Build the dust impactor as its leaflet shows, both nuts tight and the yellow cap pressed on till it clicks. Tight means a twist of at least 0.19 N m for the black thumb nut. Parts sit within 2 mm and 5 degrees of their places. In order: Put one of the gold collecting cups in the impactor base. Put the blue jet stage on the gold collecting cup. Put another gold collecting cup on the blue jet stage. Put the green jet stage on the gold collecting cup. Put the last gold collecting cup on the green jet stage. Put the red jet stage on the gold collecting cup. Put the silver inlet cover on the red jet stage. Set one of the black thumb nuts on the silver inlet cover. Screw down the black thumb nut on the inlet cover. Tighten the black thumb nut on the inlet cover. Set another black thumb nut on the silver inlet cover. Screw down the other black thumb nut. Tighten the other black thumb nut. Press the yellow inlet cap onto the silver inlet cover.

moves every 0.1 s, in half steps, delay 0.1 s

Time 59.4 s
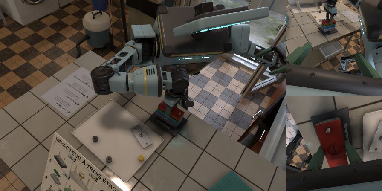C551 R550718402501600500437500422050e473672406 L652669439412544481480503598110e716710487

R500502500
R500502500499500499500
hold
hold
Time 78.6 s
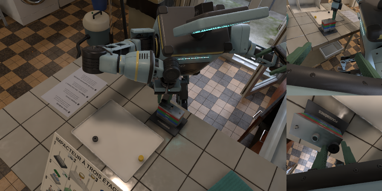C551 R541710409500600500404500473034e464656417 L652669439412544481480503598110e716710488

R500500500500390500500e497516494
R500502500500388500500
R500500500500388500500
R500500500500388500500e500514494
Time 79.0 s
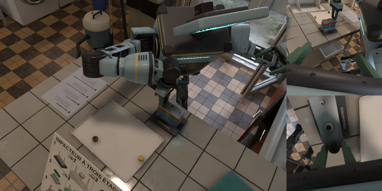C551 R541710409501600500455501411034e464661415 L652669439412544481480503598110e716710488

R499500499499390501500
R500500500497390500500
R500502500500390500500e500516494
R500500500500388500500
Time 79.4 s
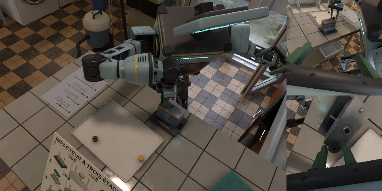C551 R541710409501600500535500406034e464664414 L652669439412544481480503598110e716710488

R500500500500388500500
R500500500500388500500e503514494
R500500500499388501500
R500500500499388501500
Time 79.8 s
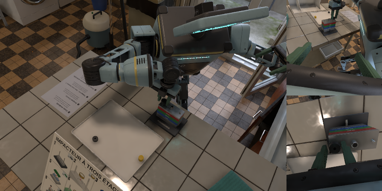C551 R541710409501600500593499464034e464667412 L652669439412544481480503598110e716710488

R500502500500390500500e503516494
R500500500500398500500
R500500500500436500500
R500500500500476500500
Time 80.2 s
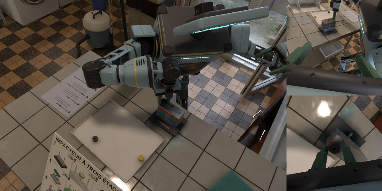C551 R541710409501600500592499539034e465671411 L652669439412544481480503598110e716710488

hold
R500500500500500500481
hold
hold
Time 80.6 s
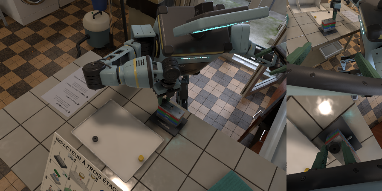C551 R541710409501600500590499543025e465671411 L653669439412544481480503598110e716710488

hold
R499500499499508501500
R499500499500548500500e501486504
R497500500500588500500
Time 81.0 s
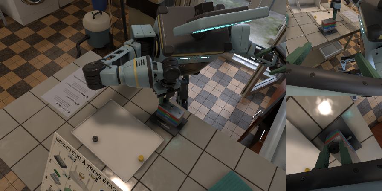C551 R541710409501600500593499537024e464670412 L653669439412544481480503598110e716710488

R497500500501606501500
R497500500501612501500e501484504
R497500500500614500500
R497500500500614500500e497480508
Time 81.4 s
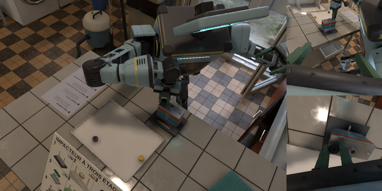C551 R541710409501600500592499460024e464666413 L653669439412544481480503598110e716710488

R497500500501612499500
R497500500501612499500
R497500500503612500500e498484507
R497500500501612501500
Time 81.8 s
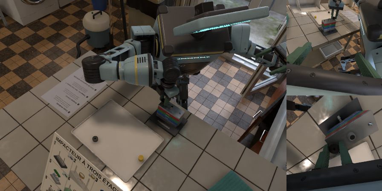C551 R541710409501600500532500405024e464663414 L653669439412544481480503598110e716710488

R497500500501612501500e501480507
R499500501503614500500
R499500501501612499500e500482508
R499500501501612499500
